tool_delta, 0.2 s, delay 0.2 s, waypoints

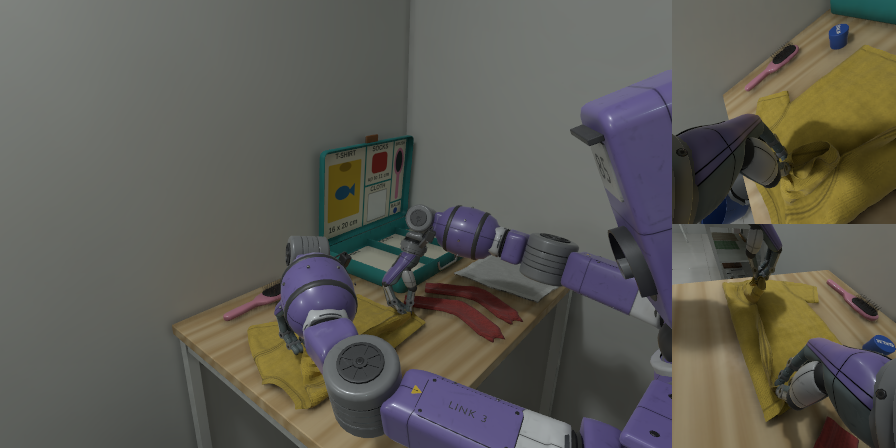R 162 538 908, 30 90 -31, -95 32 0, 0, tips 17 48 121, 23 58 126, 3 52 124, -12 49 122. L -71 518 745, 22 95 -22, 63 -31 -71, 0, tips 14 -48 120, 19 -60 126, 3 -54 125, -12 -51 122. Base. Camera 581, -1 33 94, 100 2 0

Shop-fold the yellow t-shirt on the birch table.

R487509507499498500500t503527485i496476488m501493496r500501500 L498468519500500500500t506477486i500524490m502510495r500500500 B500500500
